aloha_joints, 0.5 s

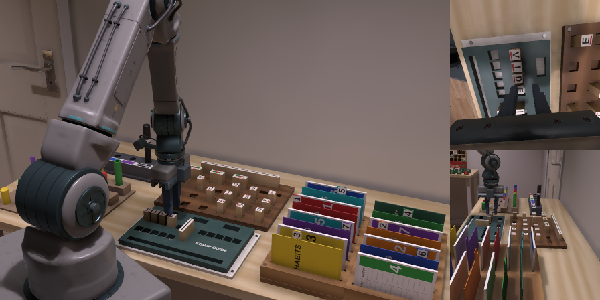R joints -16 35 14 124 -20 23 -67, 420 194 871, 0 0 -100, 92 39 0, 26. Torso joints 560. Base. Camera -271 -719 1532, 63 66 -41, 73 -69 1
[-0.283, 0.605, 0.246, 2.169, -0.353, 0.403, -1.162, 0.24, 0.560, 0.000, 0.000, 0.000]

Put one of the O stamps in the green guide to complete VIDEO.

[-0.350, 0.809, 0.289, 1.695, -0.328, 0.684, -1.166, 0.28, 0.559, 0.000, 0.000, 0.000]
